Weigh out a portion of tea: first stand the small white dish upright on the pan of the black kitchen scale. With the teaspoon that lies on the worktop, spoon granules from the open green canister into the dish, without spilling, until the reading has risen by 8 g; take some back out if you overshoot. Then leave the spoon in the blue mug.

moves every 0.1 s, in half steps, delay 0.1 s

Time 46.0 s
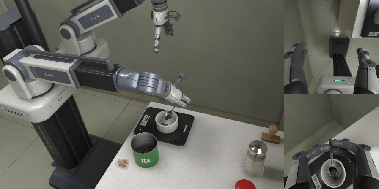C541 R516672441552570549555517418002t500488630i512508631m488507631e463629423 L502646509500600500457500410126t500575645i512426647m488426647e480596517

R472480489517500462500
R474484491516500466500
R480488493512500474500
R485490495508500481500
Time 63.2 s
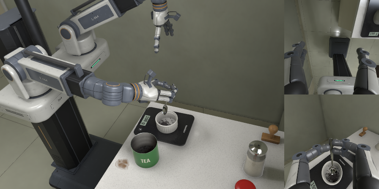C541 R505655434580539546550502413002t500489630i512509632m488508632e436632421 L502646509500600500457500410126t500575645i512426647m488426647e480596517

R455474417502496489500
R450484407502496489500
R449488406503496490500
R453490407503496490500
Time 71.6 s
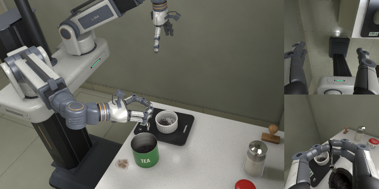C541 R485652408590528535535504406001t500488631i512507630m488506631e415634407 L502646509500600500457500410126t500575645i512426647m488426647e480596517

R497576495500500500500
R497584500
R499578502
R499562502t500505496i500499500
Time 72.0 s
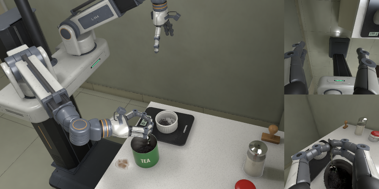C541 R484669407590527535535504406001t500488631i512507630m488506631e414646405 L502646509500600500457500410126t500575645i512426647m488426647e480596517

R500544500499500504500
R500530500498500509500
R504518498496500517500
R507510498494500526500
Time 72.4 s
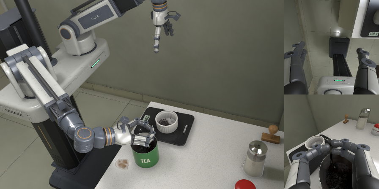C541 R484678407589531534535505406002t500488631i512507630m488506631e414654405 L502646509500600500457500410126t500575645i512426647m488426647e480596517

R507508495492500530500
R502510491492500530500
R499510486494502529500
R495510485494502526500i500496498m500497498
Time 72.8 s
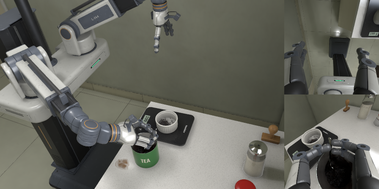C541 R486681405579551532534507406000t500491628i512507631m488506631e420647404 L502646509500600500457500410126t500575645i512426647m488426647e480596517

R492508485496500520500t500501500
R489504485497500513500
R492502491499500507500i500499500
Ri500499500
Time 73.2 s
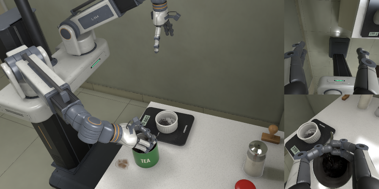C541 R484684402572562530532509406000t500493627i512504629m488504630e423643402 L502646509500600500457500410126t500575645i512426647m488426647e480596517

Rt500501500
hold
hold
R499486502498502499500
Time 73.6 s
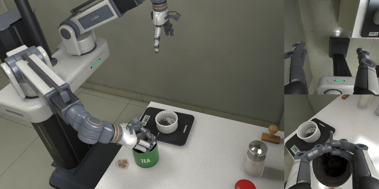C541 R484684402572563531532510406000t500493628i512504630m488504630e423643402 L502646509500600500457500410126t500575645i512426647m488426647e480596517

R499472502496504499500t500496501i500504500m500504500
R499460502496506499500t500491502i500511501m500511501
R497456503496506499500t500488502i500514501m500514501
R497460503496506499500
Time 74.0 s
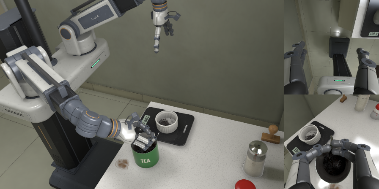C541 R484678402573563527529507405004t500488629i512509630m488510630e422639403 L502646509500600500457500410126t500575645i512426647m488426647e480596517

R499468502496506499500
R499480502
R499492502t500499500
hold
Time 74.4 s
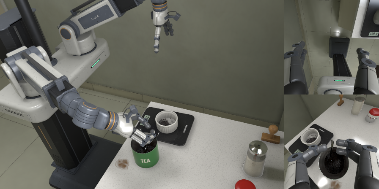C541 R484673402574563523526505403020t500481630i512518631m488518631e421634406 L502646509500600500457500410126t500575645i512426647m488426647e480596517

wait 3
L499500502
R499496502 L499502502
Re500502500 L499506502e500508500
L499510502
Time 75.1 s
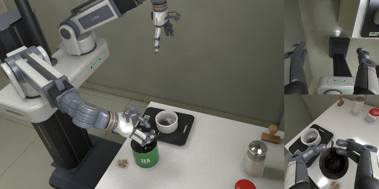C541 R484672402574563523526505403021t500480630i512518631m488518631e421634406 L502647509500600500457500410126t500575645i512426647m488426647e480596517

Re500504500 L497514500e500516500
Re500504500 L497516500e500518500
Re501506498 L499520502e500524500
Re501506498 L499522502e500526500
